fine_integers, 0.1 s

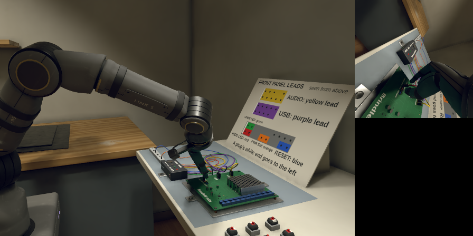R 553 -34 818, 34 -2 -94, 12 99 2, 7, tips 13 26 104, 13 54 106, 6 36 62. Base. Camera 256 -660 1108, 33 92 -20, 94 -34 -2
55259,-3437,81849,1647,27841,-63,656,1261,2582,10409,1279,5356,10552,553,3640,6221,0,0,0

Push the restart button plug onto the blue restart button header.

54849,-3376,82714,1646,27836,-74,620,1258,2595,10409,1234,5357,10477,550,3633,6225,2,0,-1
